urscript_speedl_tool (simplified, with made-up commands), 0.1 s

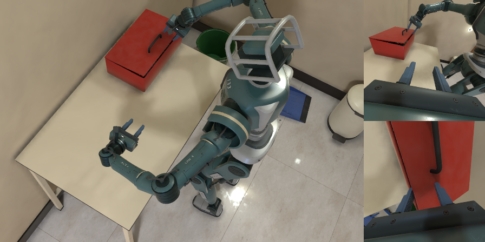R 52 1605 1350, -37 90 20, -80 -43 43, 52. L -86 1525 786, 47 29 83, 87 1 -49, 45. Base. Camera 1758, 6 88 47, 100 -7 0

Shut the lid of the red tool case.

right: speedl(in_tool([0.000, 0.000, 0.000, 0.00, 0.00, 0.00]), a=5)
right: rq_move(135)
left: speedl(in_tool([0.000, 0.000, 0.000, 0.00, 0.00, 0.00]), a=5)
left: rq_move(150)
set_base([0.000, 0.000, 0.00])
